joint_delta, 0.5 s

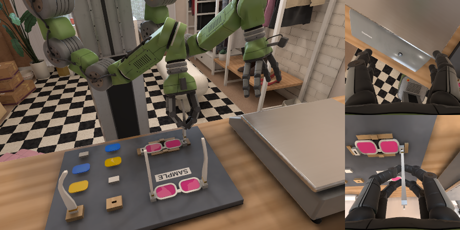R joints -39 -2 55 73 107 139 81, 528 45 112, 38 -8 -92, 25 97 2, 0, tips 18 -6 146, 18 9 146, -18 5 145, -18 -4 145. L joints 17 -16 80 67 127 140 -146, 550 335 169, 34 10 -93, 26 -97 -1, 126, tips 18 74 147, 18 -74 147, -18 -74 147, -18 74 147. Torso joints 676. Base. Camera 954 -217 469, -74 39 -55, 48 87 -4

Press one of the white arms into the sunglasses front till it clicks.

R499498494505499493509500t500531479i500457467m500462470r500539469 B500500500
